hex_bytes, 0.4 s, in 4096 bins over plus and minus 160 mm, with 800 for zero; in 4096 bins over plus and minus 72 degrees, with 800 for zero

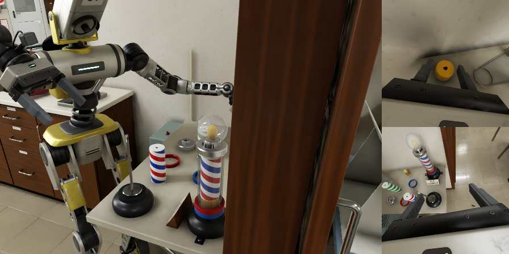R -281 231 601, 69 71 -17, -24 0 -97, 110. L 293 536 1208, 56 57 -60, -74 0 -68, 59. Base. Camera 1399, 0 42 91, 100 0 0

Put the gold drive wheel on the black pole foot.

80080080080080080000071B83492E80080080075B800800800
